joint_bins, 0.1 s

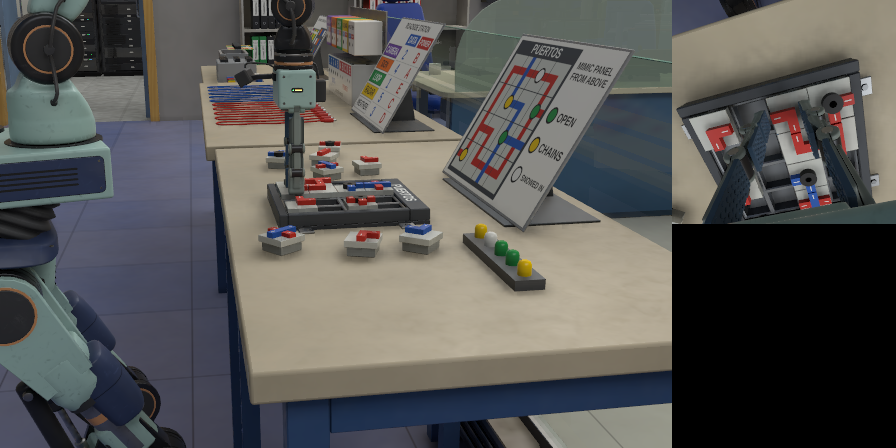R joints 1 21 -18 125 11 36 -12, 396 -113 906, -1 0 -100, 26 97 0, 38. Torso joints 350. Base. Camera -114 -1401 1217, 40 88 -27, 91 -42 0

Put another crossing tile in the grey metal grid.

128 127 128 128 127 129 129 71 128 128 128 128
